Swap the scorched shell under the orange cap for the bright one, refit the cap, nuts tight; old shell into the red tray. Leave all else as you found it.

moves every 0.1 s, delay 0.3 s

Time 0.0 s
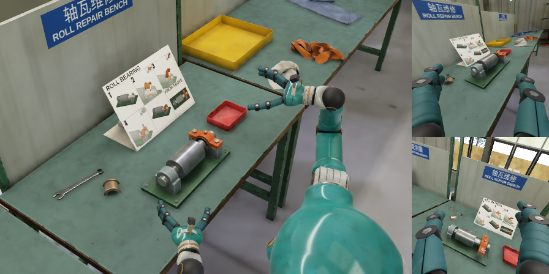C540 R545695550405507530526467591126t500425646i512574647m488574647e618753570 L489758478488507599597523510126t500575645i512426647m488426647e490787354

hold
B501498500
B503494500
B506487500
B509481500
B512475501
B514471501
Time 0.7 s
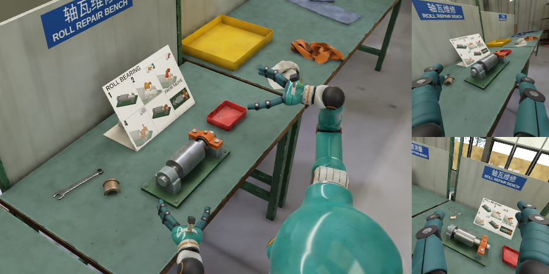C540 R545694552405507530526467591126t500425646i512574647m488574647e617753572 L489758481488507599597523510126t500575645i512426647m488426647e490787357

B516468501
B517466500
B517465500
B517466501
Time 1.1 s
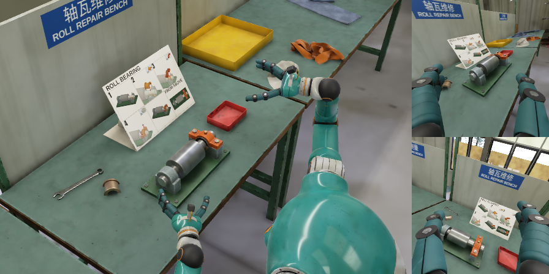C540 R544694566405507530526467591126t500425646i512574647m488574647e616753586 L488758494488507599597523510126t500575645i512426647m488426647e489787370

B516467501
B515470501
B513474500
B511479500
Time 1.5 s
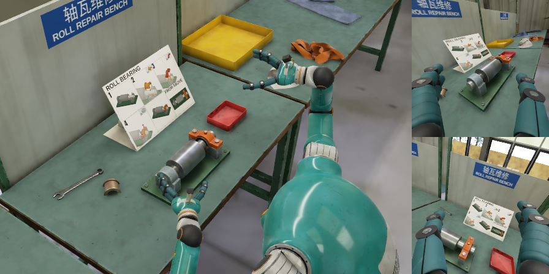C540 R542695582405507529526467591126t500425646i512574647m488574647e615753603 L487758511487507599597523511126t500575645i512426647m488426647e488787386

B508484500
B505490501
hold
hold
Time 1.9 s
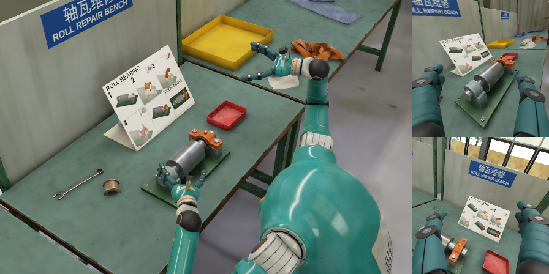C540 R541695593405507529525467591126t500425646i512574647m488574647e614753613 L486758522487507599597523511126t500575645i512426647m488426647e487787397

R499501498498500500500t500501500i500499500m500499500
R492511500487501499500t500509500i500491500m500491500
R485523503473503498500t500512500i500488500m500488500
R478534503461507498500t500511500i500489500m500489500
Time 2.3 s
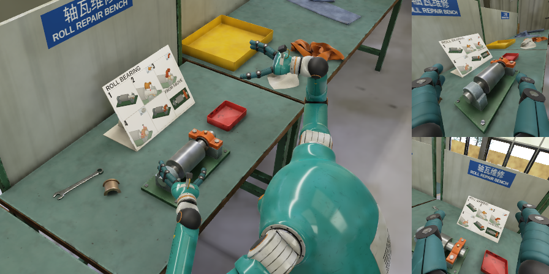C540 R541695594405508529525468591126t500425646i512573647m488573647e614753614 L486758522487507599597523511126t500575645i512426647m488426647e487787398

R474541502453510497500t500508499i500490499m500490499
R474543501449514496500t500506500i500489500m500489500
R477543501449518496500t500506500i500489500m500489500
R480542500450522496500t500506500i500488500m500488500
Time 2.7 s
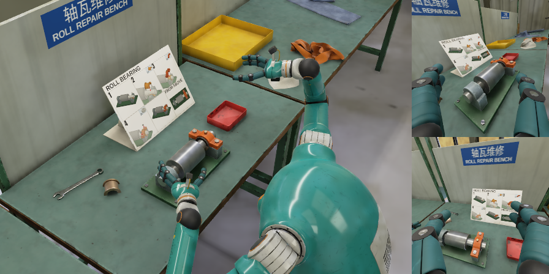C540 R533709595408527528534518592104t500439646i512559647m488559647e614752614 L486758522487507599597523511126t500575645i512426647m488426647e487787398

R481540499452524496500t500507500i500489500m500489500
R483539498454527495500t500508500i500489500m500489500
R485538498455530494500t500508500i500488500m500488500
R488536498458534494500t500509500i500488500m500488500
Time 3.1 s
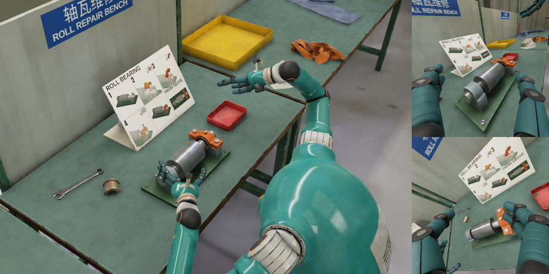C540 R524728595419553525559568543083t500446646i512546647m488546647e614746615 L486758522487507599597523511126t500575645i512426647m488426647e487787398

R490534497460536493500t500509500i500488500m500488500
R491532496463539492500t500509500i500488500m500488500
R492530496465541491500t500511500i500487500m500487500
R494528495469543491500t500512500i500489500m500489500
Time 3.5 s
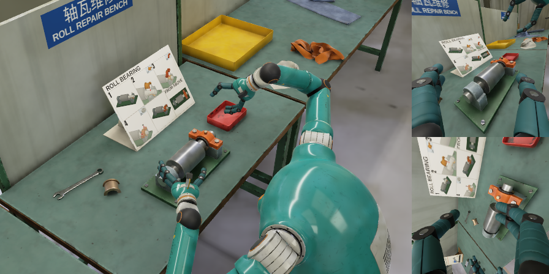C540 R518744593437575520567565466059t500456646i512532647m488532647e613734615 L486758522487507599597523511126t500575645i512426647m488426647e487787398

R496526494471545490500t500512500i500494500m500494500
R497523494475546489500t500513500i500497500m500497500e482447480
R497520494478547488500t500504499i500498499m500498499
R497519494481548487500t500508498i500493498m500493498
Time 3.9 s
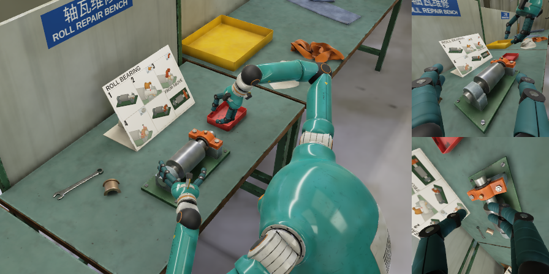C540 R517757591461591513531526409033t500469646i512519647m488519647e609712610 L486758522487507599597523511126t500575645i512426647m488426647e487787398

R498516494485549487500t500504500i500499500m500499500
R499513494489546486500t500506499i500497499m500497499
R500509495492540487500t500512496i500493497m500493497e470484484
R500505497496524492500t500501500i500502500m500502500
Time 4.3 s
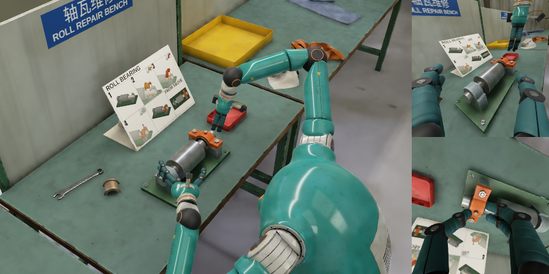C540 R516766589487599505463499407019t500479645i512515646m488515646e596693599 L486758522487507599597523511126t500575645i512426647m488426647e487787398

R500502499498508498500
Ri500506502m500506502
hold
hold
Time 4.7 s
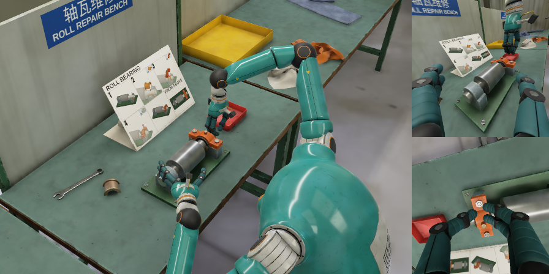C540 R516768587500600500431500428015t500483644i512515645m488515645e588689595 L486758522487507599597523511126t500575645i512426647m488426647e487787398

hold
hold
hold
R500500501
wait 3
R500510501500495500500t500501500i500499500m500499500
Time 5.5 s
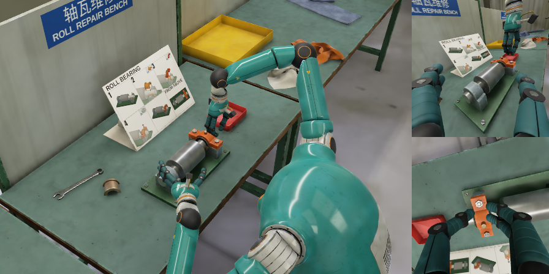C540 R516768587500600500431499427020t500481645i512518646m488518646e588689595 L486758522487507599597523511126t500575645i512426647m488426647e487787398

R500520503500490500500t500504499i500497499m500497499
R500525504500489500500t500501500i500499500m500499500e494510507
R499523503500490500500t500499501i500500501m500500501e495513509
R500519502500494500500i500501501m500501501e496510507
R500513500e497505503
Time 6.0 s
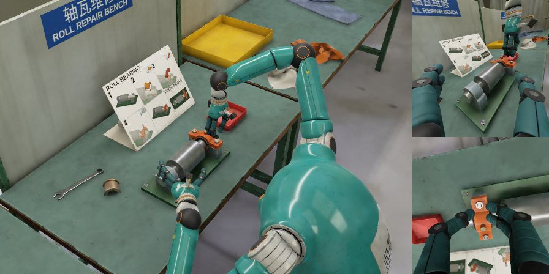C540 R516774588500600499438499421016t500483645i512516646m488516646e586692597 L486758522487507599597523511126t500575645i512426647m488426647e487787398

R500506499500499500500
R500502500
Ri500501500m500501500
hold
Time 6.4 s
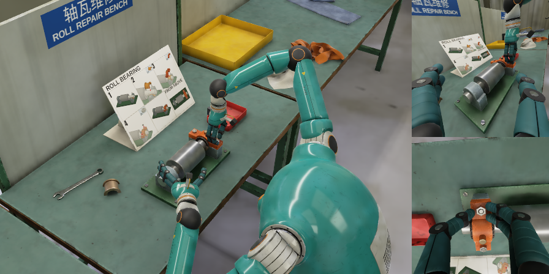C540 R516781589500600499444499417018t500481646i512517646m488517646e585694598 L486758522487507599597523511126t500575645i512426647m488426647e487787398

Rt500505500i500496500m500496500
hold
Rt500503499
Rt500501499i500496500m500495500
Rt500500499i500496500
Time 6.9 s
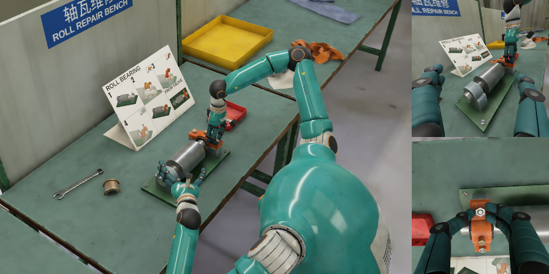C540 R516781589500600499445499417015t500482646i512515646m488515646e585694599 L486758522487507599597523511126t500575645i512426647m488426647e487787398

Ri500496500m500496500
Ri500501500m500495500
Ri500501500
R500502501501499500500m500495500
R501502501501492500500t500502499i500499500m500499500
R501502501500482499500t500505498i500497499m500498499
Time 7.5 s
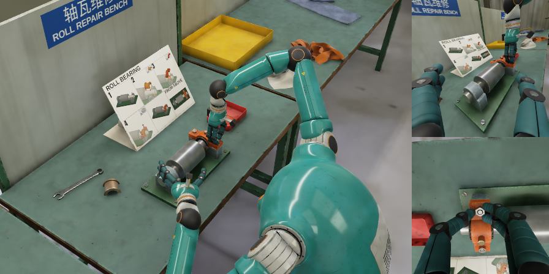C540 R516781589500600499445499417012t500482646i512512646m488509647e585694599 L486758522487507599597523511126t500575645i512426647m488426647e487787398

R501502501500465499500t500509497i500494498m500496498
R501502500500449499500t500506498i500496498m500497498
R501501500500442499500t500505499i500495499m500497499
R502501500500441499500e502510507
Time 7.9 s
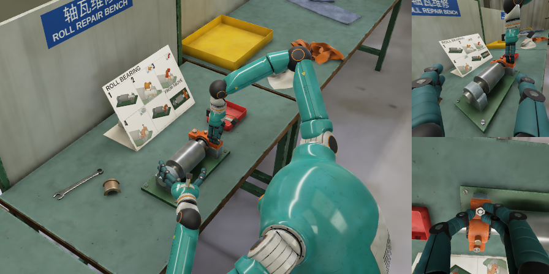C540 R516781589500600500471500404008t500484645i512511646m488507646e585695599 L486758522487507599597523511126t500575645i512426647m488426647e487787398

R502501501500441499500t500505498i500493498
R502501501500440499500t500506498i500492497m500497499
R502501502500440500500
R502501502500440500500t500507498i500491497m500496499
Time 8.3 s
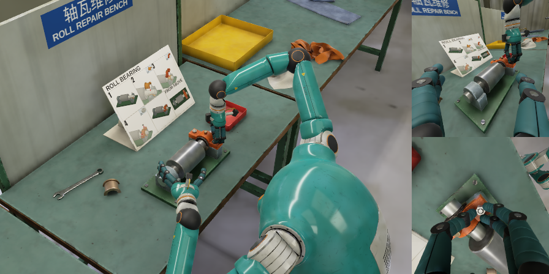C540 R516781588500600500554500416007t500485645i512512647m488506646e585699602 L486758522487507599597523511126t500575645i512426647m488426647e487787398

R502502502501441499500
R501502503501440499500e501507504
R501502503500440500500
R500501503500440500500
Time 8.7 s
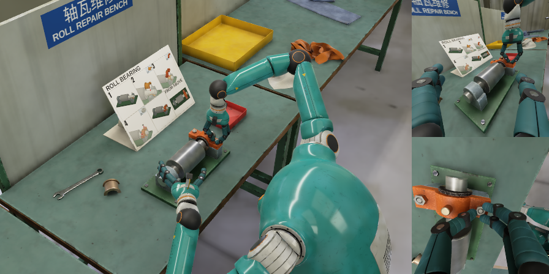C540 R516781588500600500599500488006t500485645i512511647m488505646e586700603 L486758522487507599597523511126t500575645i512426647m488426647e487787398

R500502503501440500500
R499502503501440500500
R499501503500441500500e500506503
R498501503500441500500
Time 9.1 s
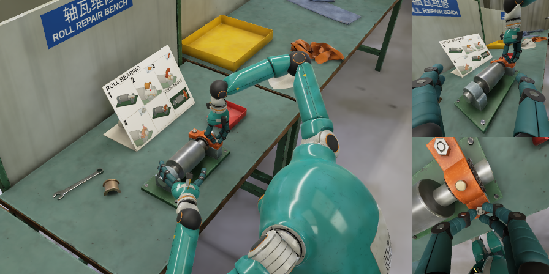C540 R517780588500600500572500569005t500485645i512511647m488505645e587703604 L486758522487507599597523511126t500575645i512426647m488426647e487787398

R498502502501441500500m500499499
R498501501501440500500
R498501501500440500500
R498501501500440500500e500505503
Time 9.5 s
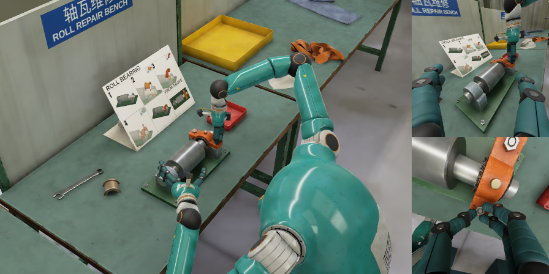C540 R517780589500600500493500600005t500485645i512511647m488504645e587704605 L486758522487507599597523511126t500575645i512426647m488426647e487787398

R498501500500440500500
R498502500500444500500m500501501
R499502500500465500500t500505498i500494497m500504502
R499502499500486500500
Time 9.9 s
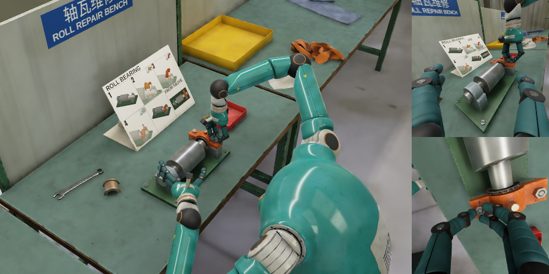C540 R517780589500600500418500558005t500485645i512511647m488504644e588706606 L486758522487507599597523511126t500575645i512426647m488426647e487787398

hold
hold
R499501499t500504499i500496499m500503502
R499500499500501500500t500501500i500499500m500501501
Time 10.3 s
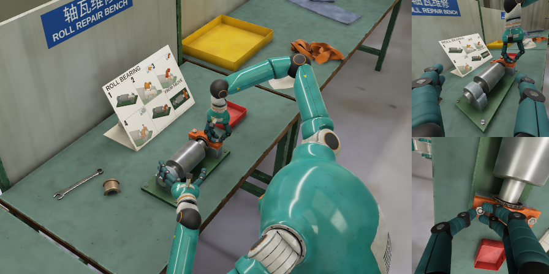C540 R516780589499600500405499530005t500485645i512510646m488504645e588706606 L486758522487507599597523511126t500575645i512426647m488426647e487787398

R499499499500507500500t500499500i500501500m500501500
R499498499500517500500t500498500i500502500m500502500
R500498500500535500500t500497500i500504500m500504500
R500498500500551500500t500496500i500504500m500504500e500500500
R500499500499558500500t500498500i500504500m500508500
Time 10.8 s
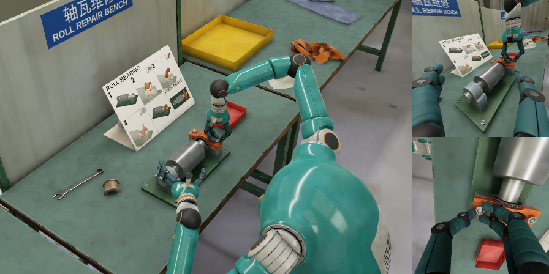C540 R516780589500600500407500537007t500484646i512511646m488504645e587706606 L486758522487507599597523511126t500575645i512426647m488426647e487787398

R500500500499560501500t500501500i500503500m500509501
R500500500500560501500t500501500i500503501
R500500500500559500500m500505501
R500500500500559500500m500503501e498498498
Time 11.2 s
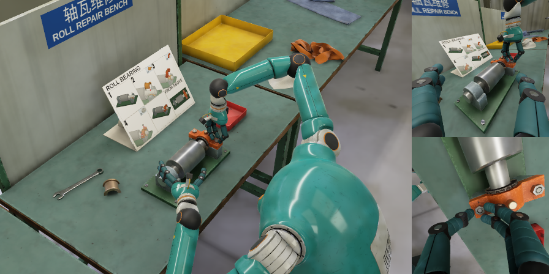C540 R516779589500600500457500590015t500480646i512515646m488510645e588705605 L486758522487507599597523511126t500575645i512426647m488426647e487787398

R500500500500561500500
R500501500500560500500
R500500500500560500500
R500500500500560500500e500497499
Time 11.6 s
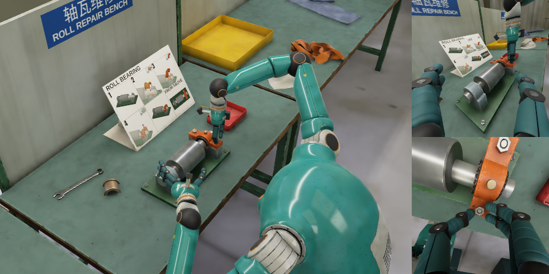C540 R516779589500600500543500590018t500481646i512517647m488517646e587703605 L486758522487507599597523511126t500575645i512426647m488426647e487787398

R500500500500560500500
R500500500500561500500
R500500500500560501500
R500500500500559501500e500497498
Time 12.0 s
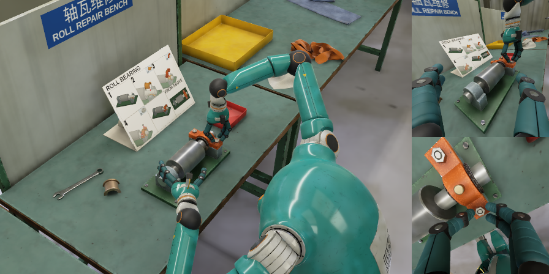C540 R516779589500600500597500523018t500481646i512517647m488517646e587701604 L486758522487507599597523511126t500575645i512426647m488426647e487787398

R500500500500560500500
R500500500500560500500
R500500500500560500500
R500500500500560500500e499495496
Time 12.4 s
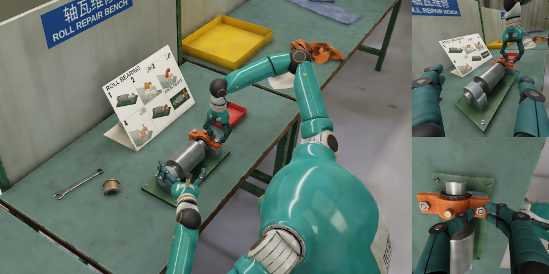C540 R516779589500600500579500438018t500481646i512517647m488517646e586699602 L486758522487507599597523511126t500575645i512426647m488426647e487787398

R500500500500560500500
R500501500500560500500
R500502500500558501500
R500503500500545501500e499495497
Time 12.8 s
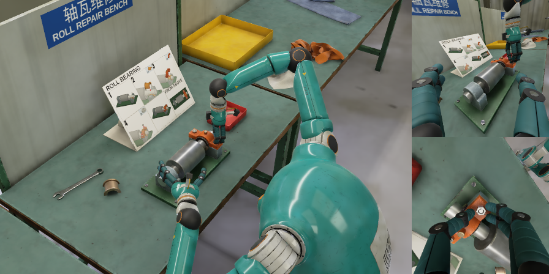C540 R516779589500600500502500400018t500481646i512517647m488517646e586697600 L486758522487507599597523511126t500575645i512426647m488426647e487787398

R500503500500531500500
R500503500500516500500
R500501500500506500500
hold
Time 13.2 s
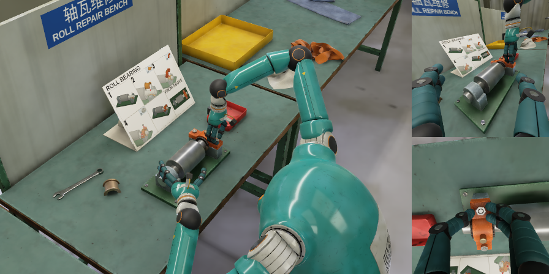C540 R516780589500600500433500426018t500481646i512517647m488517646e585694598 L486758522487507599597523511126t500575645i512426647m488426647e487787398

hold
R500500500500499500500t500504500i500495500m500496500
Rt500505500i500494500
Rt500505500m500495500
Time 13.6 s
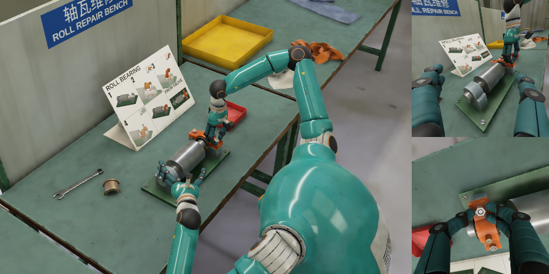C540 R516781589500600500426500433018t500481646i512517647m488517646e585693598 L486758522487507599597523511126t500575645i512426647m488426647e487787398

Rt500500499i500494500m500495500
Rt500499499i500499499m500495500
Ri500499499m500495500
Rt500502500i500497499m500499500
